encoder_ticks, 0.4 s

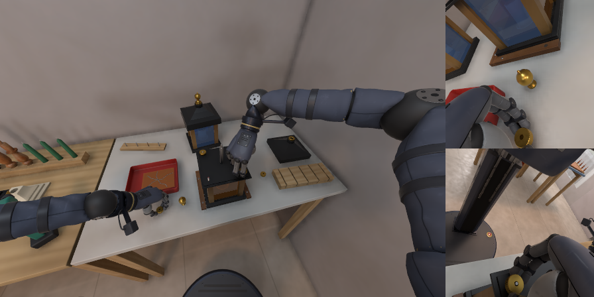R joints 103 26 -109 88 140 -81 -99, 445 -68 179, 0 -1 -100, -87 49 0, 17, tips 12 31 123, 24 64 125, 6 61 124, -10 41 58, -22 41 53. L joints 85 78 -123 131 39 -31 37, 379 243 15, 0 1 -100, -78 63 1, 19, tips 15 -28 124, 24 -62 125, 6 -63 125, -10 -43 57, -22 -42 52. Torso joints 696. Base. Head 0 45. Camera 133 0 591, 71 0 -71, 0 -100 0
3220,2347,806,3052,3636,1124,920,17,12,31,123,24,64,125,6,61,124,-10,41,58,-22,41,53,3015,2936,654,3533,2489,1700,2473,19,15,-28,124,24,-62,125,6,-63,125,-10,-43,57,-22,-42,52,696,0,0,2048,2049,2558

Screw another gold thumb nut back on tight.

3325,2491,693,3269,3577,1524,1401,3,19,42,121,23,58,124,6,60,123,-10,43,56,-22,42,51,3015,2937,654,3534,2488,1699,2473,4,16,-34,123,23,-59,125,6,-61,125,-10,-42,59,-21,-41,53,696,0,0,2048,2049,2558
